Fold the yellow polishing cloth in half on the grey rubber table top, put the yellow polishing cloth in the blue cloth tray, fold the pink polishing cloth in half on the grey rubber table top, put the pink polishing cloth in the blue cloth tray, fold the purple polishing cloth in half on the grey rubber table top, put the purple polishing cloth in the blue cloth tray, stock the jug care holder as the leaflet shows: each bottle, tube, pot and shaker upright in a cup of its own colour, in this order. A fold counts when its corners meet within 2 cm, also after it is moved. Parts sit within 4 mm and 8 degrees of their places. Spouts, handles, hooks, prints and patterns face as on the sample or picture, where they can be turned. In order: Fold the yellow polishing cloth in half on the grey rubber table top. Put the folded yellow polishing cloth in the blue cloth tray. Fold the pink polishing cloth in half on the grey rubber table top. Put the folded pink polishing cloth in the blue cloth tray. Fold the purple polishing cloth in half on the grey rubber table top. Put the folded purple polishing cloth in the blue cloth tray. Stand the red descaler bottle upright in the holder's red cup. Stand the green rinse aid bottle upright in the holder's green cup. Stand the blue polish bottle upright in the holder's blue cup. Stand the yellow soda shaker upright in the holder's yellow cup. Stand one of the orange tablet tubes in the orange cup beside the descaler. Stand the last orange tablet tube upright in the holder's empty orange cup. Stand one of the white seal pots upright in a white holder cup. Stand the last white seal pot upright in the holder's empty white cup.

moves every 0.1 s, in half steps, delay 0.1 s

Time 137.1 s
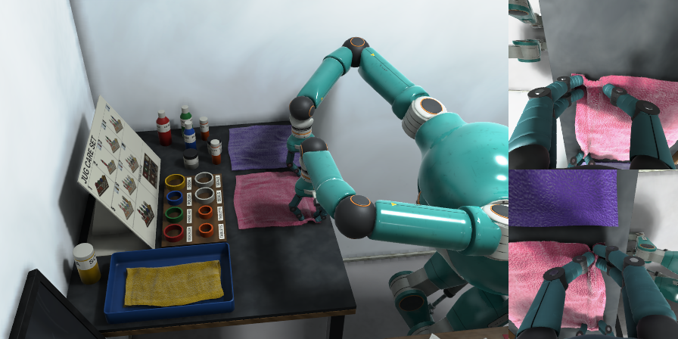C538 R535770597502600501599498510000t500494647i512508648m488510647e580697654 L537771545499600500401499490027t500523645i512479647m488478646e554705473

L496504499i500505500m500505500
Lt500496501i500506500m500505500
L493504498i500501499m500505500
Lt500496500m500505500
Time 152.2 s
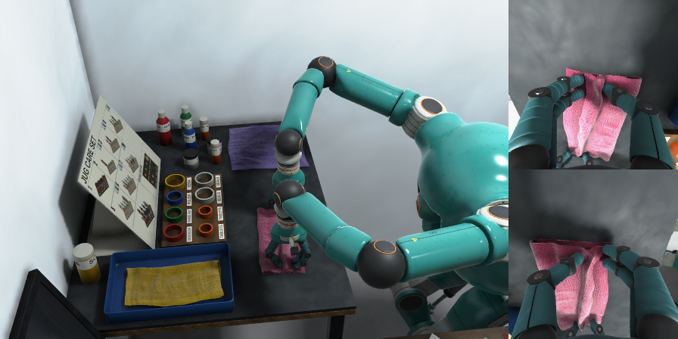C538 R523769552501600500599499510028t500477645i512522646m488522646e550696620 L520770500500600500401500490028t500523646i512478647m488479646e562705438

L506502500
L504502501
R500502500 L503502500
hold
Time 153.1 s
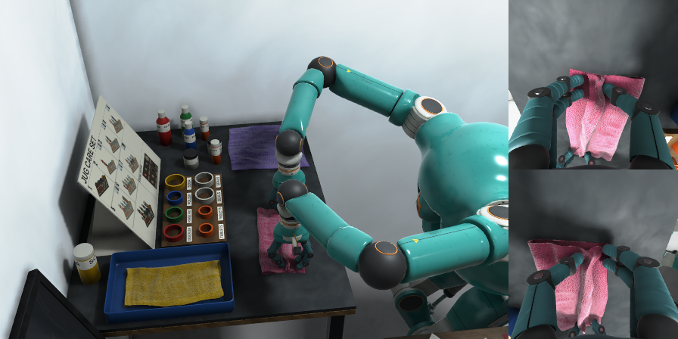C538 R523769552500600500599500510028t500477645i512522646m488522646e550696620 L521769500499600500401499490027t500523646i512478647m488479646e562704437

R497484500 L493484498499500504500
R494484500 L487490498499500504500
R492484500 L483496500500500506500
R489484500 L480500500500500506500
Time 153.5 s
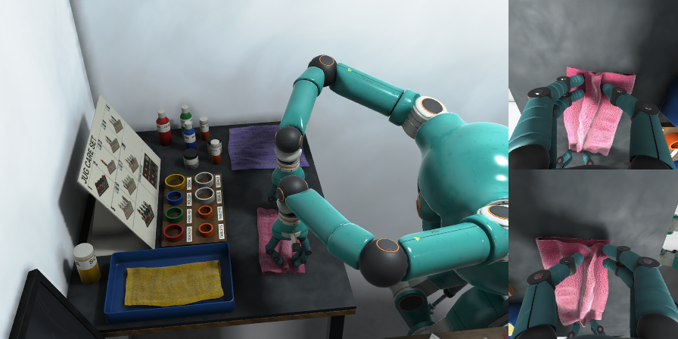C538 R522766552500600500599500510028t500477645i512522646m488522646e551695620 L519767500496600500401496490027t500523646i512478647m488479646e562703438

R486486500 L482502498500500506500
R486486500 L487506498
R486486500 L494510500
R486490500 L500514500499500501500
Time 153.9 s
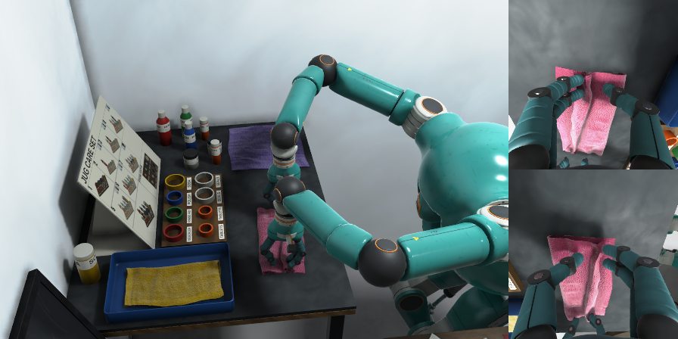C538 R519763552500600500599500510028t500477645i512522646m488522646e551694619 L516768500493600500401493490027t500523646i512478647m488479646e562704438

R489494500 L501512499
L500508500
hold
hold
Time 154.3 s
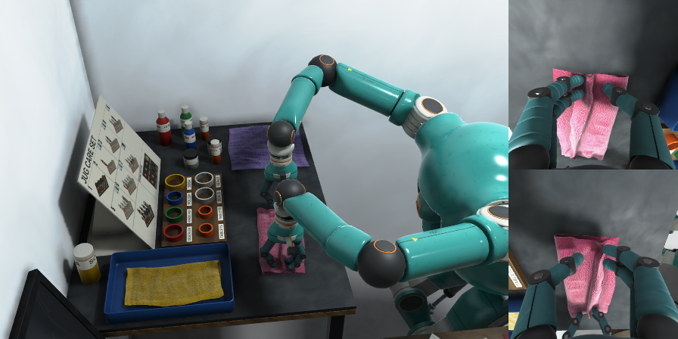C538 R517762552500600500599500510028t500477645i512522646m488522646e550694618 L516770500493600499401493490027t500523646i512478647m488479646e562705438

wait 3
L500502500
hold
L500504500
hold
hold
L500504500
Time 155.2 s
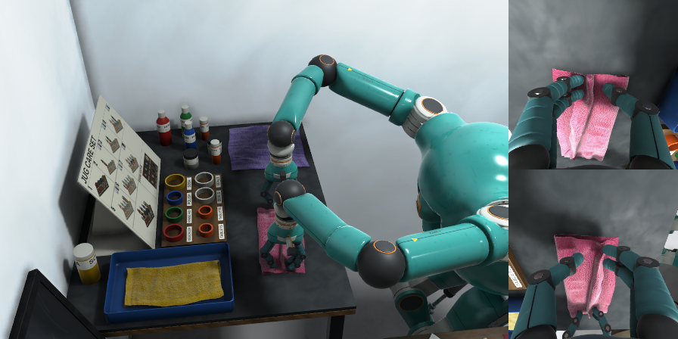C538 R517762552500600500599500510028t500477645i512522646m488522646e550694618 L516770500493600499401493490027t500523646i512478647m488479646e562705438

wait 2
L500502500
L501502499
L506502500m500499501
L508502500
L510502499m500498501
L510502499
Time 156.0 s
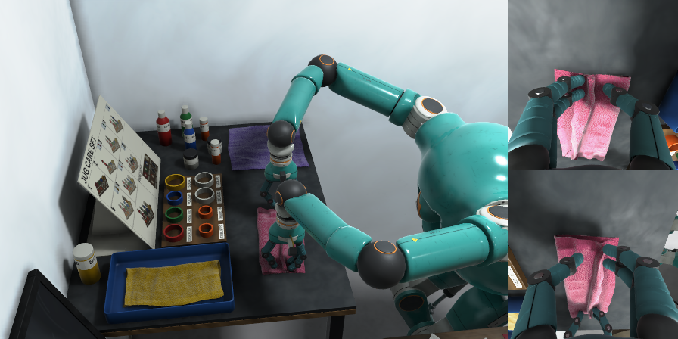C538 R517762552500600500599500510028t500477645i512522646m488522646e550694618 L517770500493600499401493490026t500523646i512480646m488480646e562705438

L510502499m500497501
L511502500i500497501m500496501
L511502500
L508502500
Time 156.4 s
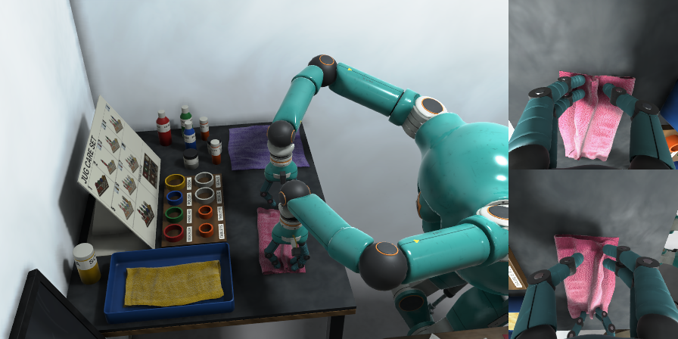C538 R517762552500600500599500510028t500477645i512522646m488522646e550694618 L519771499493600499401492490026t500523646i512480646m488480646e562705437

L508502500i500496501m500495501
L508502500
L508502500i500496501
Li500496501m500495501
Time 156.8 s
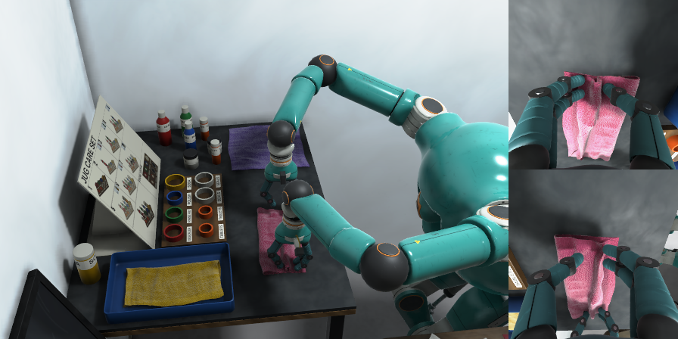C538 R517762552500600500599500510028t500477645i512522646m488522646e550694618 L520771500492600499401492490026t500523646i512480646m488480646e563705436

Li500496501
hold
Li500496501
hold
Li500496501
R499500499
R500500489500500503500 Li500496501
R502500476
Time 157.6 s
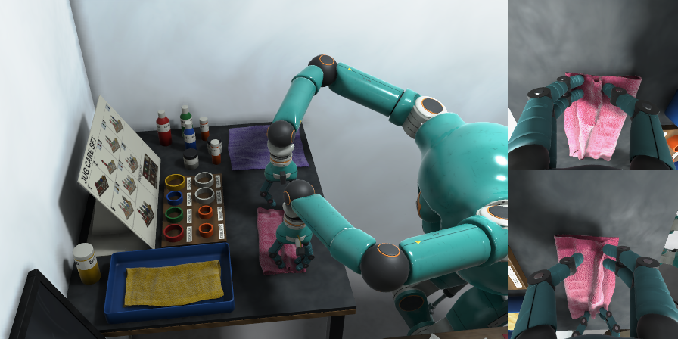C538 R517762552500600500599500510028t500477645i512522646m488522646e550694618 L521770500493600499401492490027t500523646i512479646m488478646e563704436

R502502465499500504500
R501504458499500504500
R502504456500500506500
R501506460500500506500 Lm500496502
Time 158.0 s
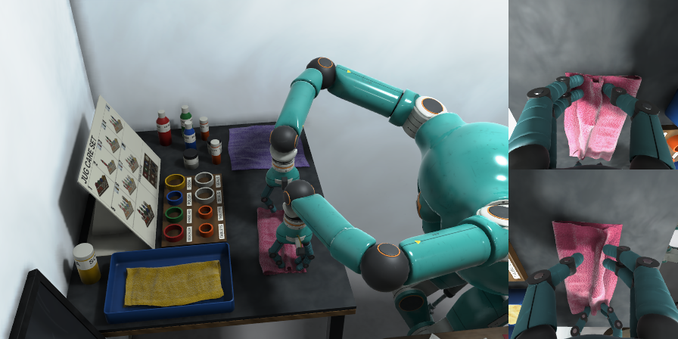C538 R517762545497600500599503510028t500477645i512522646m488522646e548694613 L521770500493600499401493490028t500523646i512478647m488478646e563704436

R502508465499500504500e492498472
R502510470499500504500e495496477
R500514475499500504500 Lm500496501
R500522477 Li500498501
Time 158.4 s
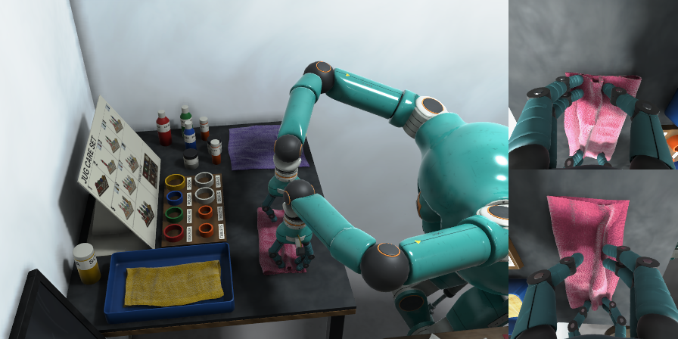C538 R518764537493600499599507510028t500477645i512522646m488522646e547693607 L521770500493600499401493490028t500523646i512477647m488478647e563704436

R499524484
R500520492
R500512497
Li500499501
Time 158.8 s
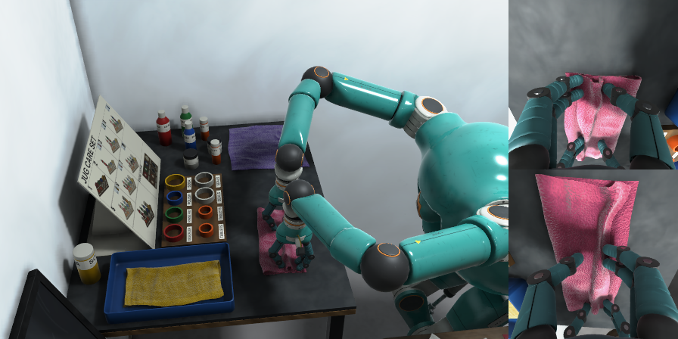C538 R518769534492600499599508510028t500477645i512522646m488522646e545696604 L521770500493600499401493490028t500523646i512477647m488478647e563704436

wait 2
Li500499500
hold
R500502500 Li500499500
Lm500496500
R499504499
hold
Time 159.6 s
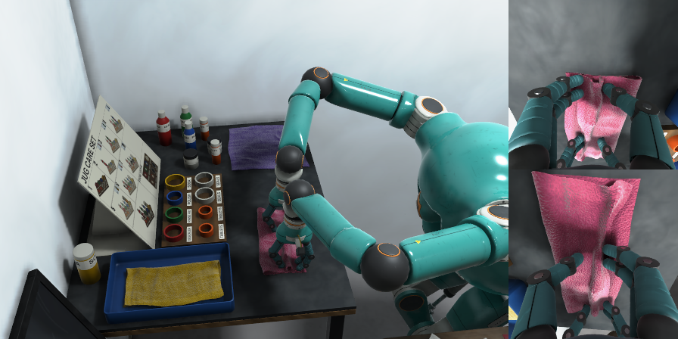C538 R518769534492600499599508510028t500477645i512522646m488522646e545696604 L521770500493600499401493490028t500523646i512478647m488478647e563704436

R500502500 Lm500497501
R500502500 Li500499500
Li500499500
R500502500 Li500499500m500498501
Li500500501
Ri500499501m500500501 Li500501500
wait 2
R503502500 Lm500498501
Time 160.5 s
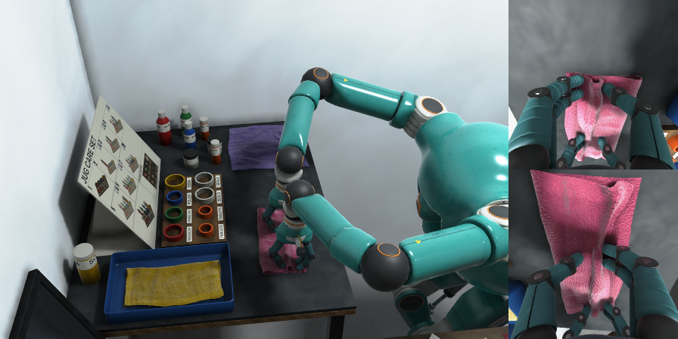C538 R518770533492600499599508510027t500477645i512521647m488521647e545696604 L521770500493600499401493490028t500523646i512478647m488478646e563704436

R506502500
R508502500i500501500
R508502500
R508502500i500503500m500502500
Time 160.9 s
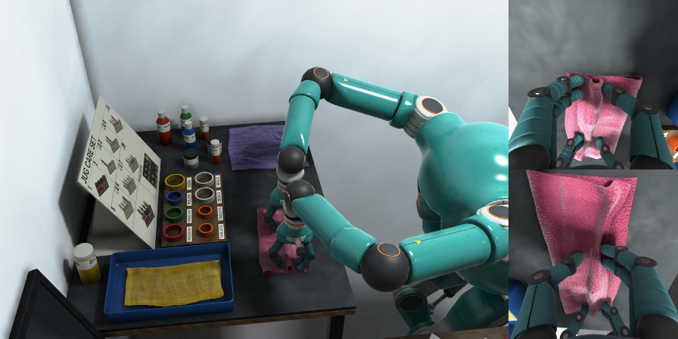C538 R519770534492600499599508510026t500477645i512519646m488520647e545696604 L521770500493600499401493490027t500523646i512479647m488478647e563704436

R510502502i500504500
R510502502
R508500500i500504501m500503501
R508502500i500504501
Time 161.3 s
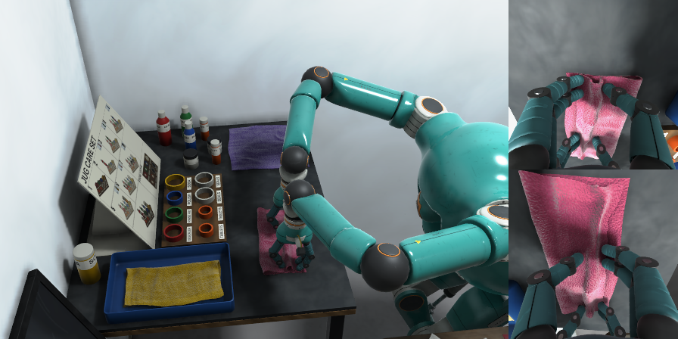C538 R521770534492600499599508510026t500477645i512520646m488520646e545696605 L521770500493600499401493490027t500523646i512479647m488478647e563704436

R510502502 Li500499500
R510502502m500504501
R510502502
R508502500i500504501
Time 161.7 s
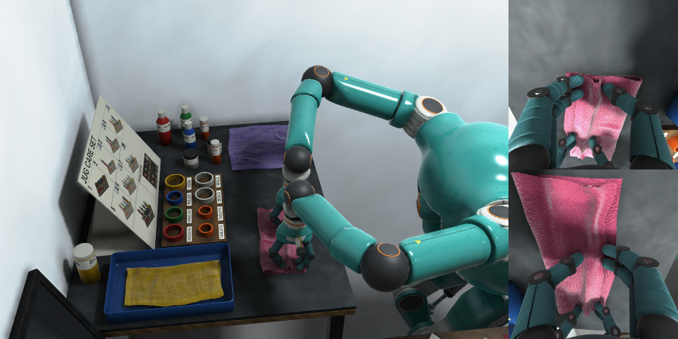C538 R523770534492600499599508510027t500477645i512521646m488520646e545695605 L521770500493600499401493490028t500523646i512478646m488478647e563704436

R507502502m500504501
Ri500504502m500501500 Li500500501
hold
R500502500m500499500
Lm500498501
Rm500499500
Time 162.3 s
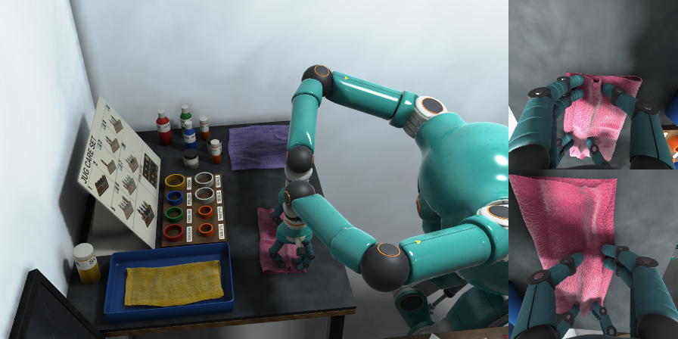C538 R524770534492600499599508510028t500477645i512520647m488522647e546695606 L521770500493600499401493490028t500523646i512478647m488478647e563704436

Ri500505501
R500502500 L500500500
R500492500i500506501 L499492499501500499500
R499480501501500499500 L496482499500500497500
R491470506500500497500i500504501 L492472500500500497500i500500499m500499500
R484466512500500494500i500498500 L489466500501500496500m500501499
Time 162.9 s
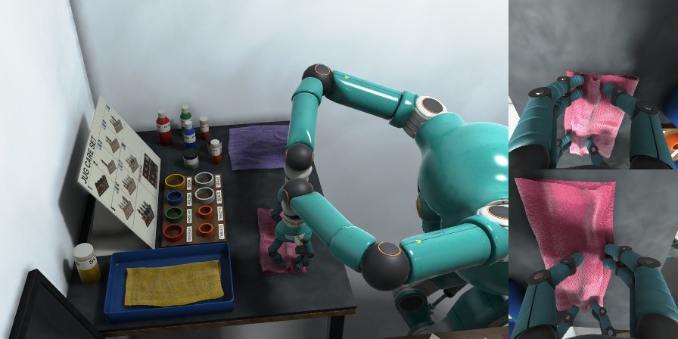C538 R523766535493600499599507510030t500477645i512526647m488522647e546694606 L520767499495600499401495490028t500523646i512478647m488477647e563703436

R474470522500500494500i500496499 L484468498500498494500
R466474531501500496500 L479472495500500494500
R461478538501500496500 L475480497m500501500
R460482539500500494500 L475484497500500497500
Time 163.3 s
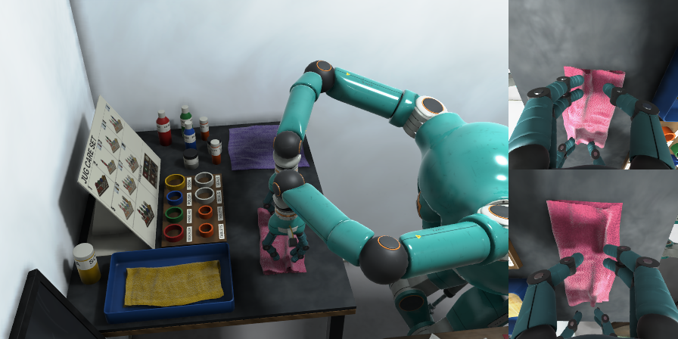C538 R517760541497600500599502510028t500477645i512522647m488522647e547693609 L516761499498600500401498490028t500523646i512479646m488478647e562701439

R463490539500502492500 L473490495500502494500
R464494538500504492500 L473494495500504492500
R465496536502506490500 L473496495502506490500
R467496535503506492500 L473496495502506490500
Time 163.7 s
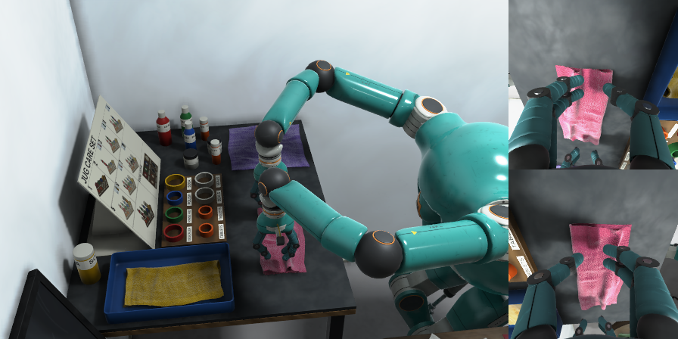C538 R509758549505600500600495508028t500477645i512522647m488522647e547695611 L511759498505600501400505492027t500523646i512479646m488479647e560702443

R474500528502504493500 L477500497500504492500
R481502521500504494500 L483500497
R490500510 L492500497499502499500
L497500500
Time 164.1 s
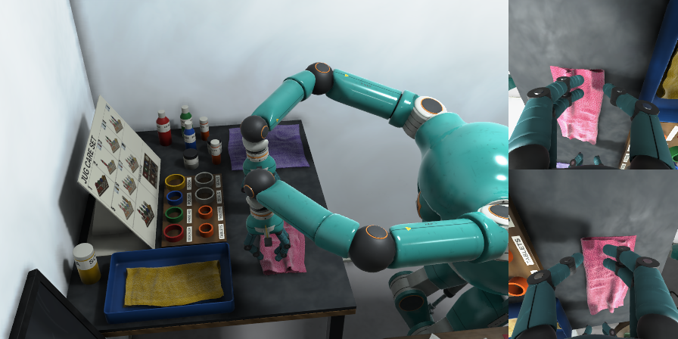C538 R505758554509600500599491505028t500477645i512522647m488522647e547696611 L507759497509600500401509495027t500523646i512479646m488479647e558703448

L500500500500500500500
R500500500 L500500500
hold
hold
L507500502500498503500
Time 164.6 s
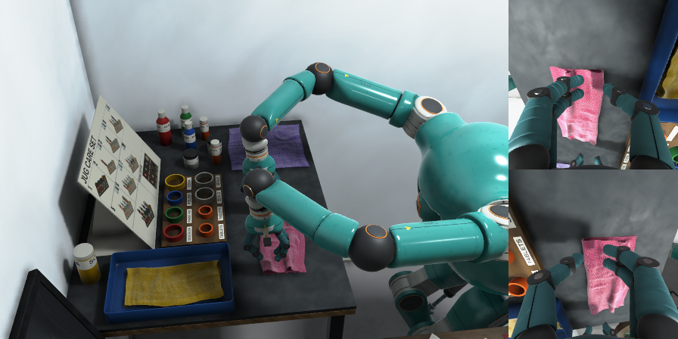C538 R505758554509600500599491505028t500477645i512522647m488522647e547696611 L507759497509600500401509495027t500523646i512479646m488479647e558703448

L514502503500498506500
L524504505500498508500
L528508503500496511500
L527514505498496513500
